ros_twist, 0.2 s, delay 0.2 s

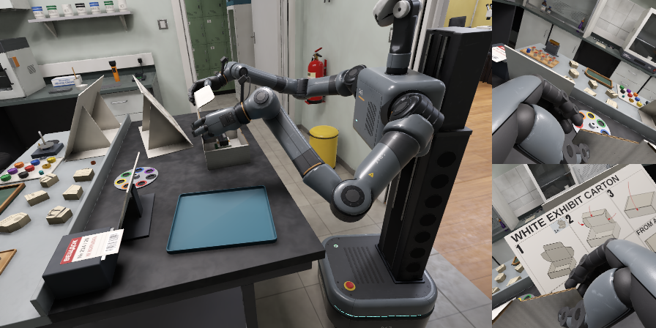R 759 -215 192, 28 84 -47, 95 -33 -1, 22, tips 17 28 123, 25 66 124, 6 67 124, -14 67 121. L 681 121 188, 64 -59 -48, -68 -74 0, 23, tips 17 -28 123, 25 -67 124, 6 -68 124, -13 -40 66. Base. Camera 498 936 500, 6 -87 -48, -100 -2 -8

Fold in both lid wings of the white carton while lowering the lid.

right_twist: {linear: {x: 0.000, y: 0.000, z: 0.000}, angular: {x: 0.00, y: 0.00, z: 0.00}}
right_gripper: {position: 0.023}
right_thumb: {thumb_x: 0.000, thumb_y: -0.005, thumb_z: 0.000}
right_index: {index_x: -0.001, index_y: 0.004, index_z: 0.005}
right_middle: {middle_x: 0.000, middle_y: 0.000, middle_z: 0.000}
right_ring: {ring_x: 0.000, ring_y: 0.000, ring_z: 0.000}
left_twist: {linear: {x: -0.001, y: -0.003, z: -0.001}, angular: {x: 0.00, y: 0.00, z: 0.00}}
left_gripper: {position: 0.022}
left_thumb: {thumb_x: -0.002, thumb_y: 0.030, thumb_z: 0.007}
left_index: {index_x: -0.001, index_y: -0.015, index_z: 0.008}
left_middle: {middle_x: 0.000, middle_y: -0.011, middle_z: 0.008}
left_ring: {ring_x: 0.000, ring_y: -0.003, ring_z: 0.011}
cmd_vel: {linear: {x: 0.000, y: 0.000}, angular: {z: 0.00}}
